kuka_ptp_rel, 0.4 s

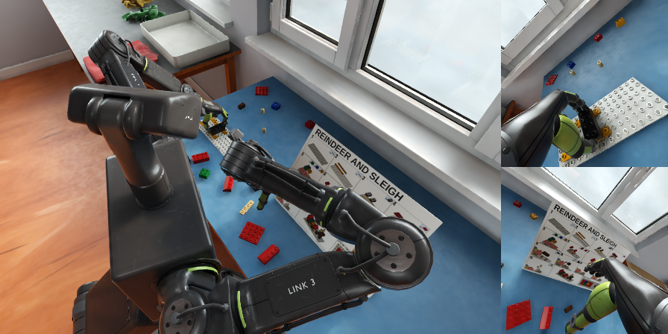R joints 114 12 -81 133 85 -103 119, 294 12 258, 0 0 -100, 100 0 0, 96, tips 15 -12 123, 21 106 124, 4 106 125, -13 107 122, -28 104 102. L joints 30 119 -83 109 151 -1 -45, 252 584 37, 0 -2 -100, -97 -26 0, 57, tips 16 -11 124, 24 -83 125, 7 -83 125, -10 -43 56, -22 -42 51. Torso joints 327. Base. Camera 89 -373 875, 20 63 -75, 94 -33 -2

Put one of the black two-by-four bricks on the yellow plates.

R: PTP_REL {A1 0.02, A2 -0.29, A3 -0.07, A4 -0.31, A5 -0.01, A6 -0.02, A7 -0.06}
L: PTP_REL {A1 1.19, A2 -1.70, A3 -1.60, A4 -1.12, A5 -0.65, A6 0.52, A7 -0.15}
L: GRIP(42.9)
